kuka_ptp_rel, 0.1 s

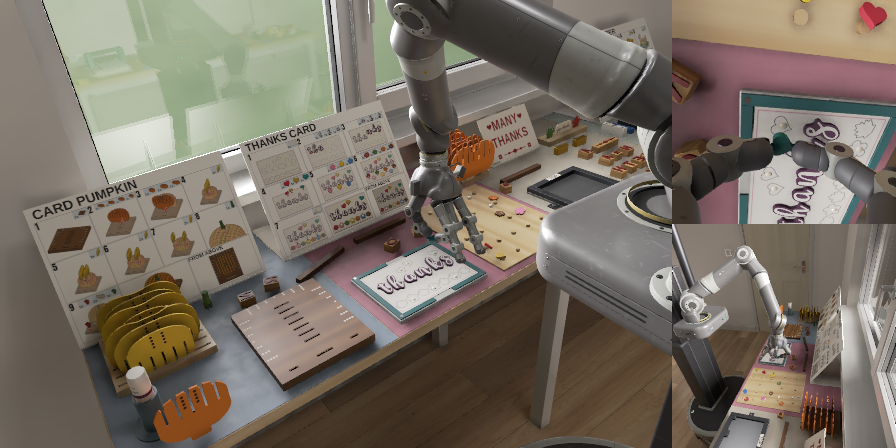R joints -42 57 -47 112 48 59 111, 524 55 51, -10 9 -99, -99 -14 9, 14, tips 0 -21 158, 30 106 171, 0 16 160, -30 105 171. Torso joints 781. Base. Camera -277 681 701, 78 -37 -51, -48 -87 -10

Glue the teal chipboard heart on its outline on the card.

PTP_REL {A1 0.05, A2 0.83, A3 0.47, A4 -0.02, A5 1.35, A6 -0.61, A7 0.52}
GRIP(0.0)
